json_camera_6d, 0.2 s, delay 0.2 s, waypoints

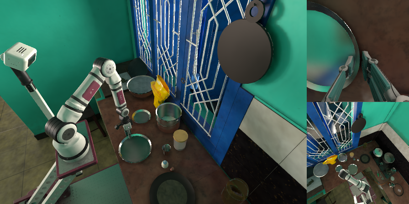R -188 258 1323, 10 80 60, -46 -49 74, 21. Camera 1880, -4 -73 -68
{"arm": {"position": [-0.188, 0.258, 1.323], "rotation": [-0.881, 0.350, -0.319, -0.463, -0.492, 0.737], "gripper": 0.021}}

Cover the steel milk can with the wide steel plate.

{"arm": {"position": [-0.187, 0.265, 1.326], "rotation": [-0.886, 0.339, -0.317, -0.454, -0.483, 0.749], "gripper": 0.000}}
